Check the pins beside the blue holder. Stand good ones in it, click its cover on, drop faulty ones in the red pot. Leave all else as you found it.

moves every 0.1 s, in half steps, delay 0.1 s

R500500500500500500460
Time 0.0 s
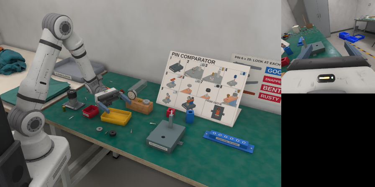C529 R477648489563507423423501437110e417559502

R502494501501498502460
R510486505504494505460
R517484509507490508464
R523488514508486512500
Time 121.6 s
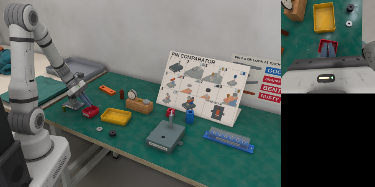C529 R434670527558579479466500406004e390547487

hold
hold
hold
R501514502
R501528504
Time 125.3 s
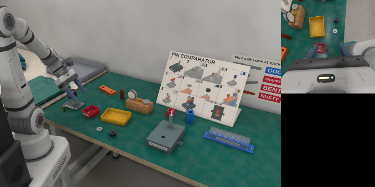C529 R427648514558579479466500406070e383543454

done
